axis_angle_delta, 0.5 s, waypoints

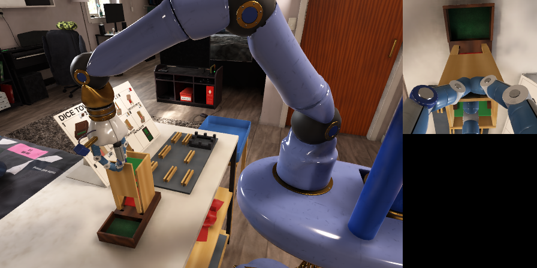R 525 195 218, 0 -7 -100, 90 -43 3, 1, tips 0 -5 146, 6 3 146, -11 8 147. Base. Camera 146 595 594, 30 -82 -49, -94 -34 0

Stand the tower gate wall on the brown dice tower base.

position: 0.2 -0.9 -0.6; rotation: -0.01 0.02 -1.00 0.5; gripper: 1.3; thumb: 0.0 1.7 -1.1; index: -2.0 -1.2 -1.6; middle: 2.3 -1.5 -1.7
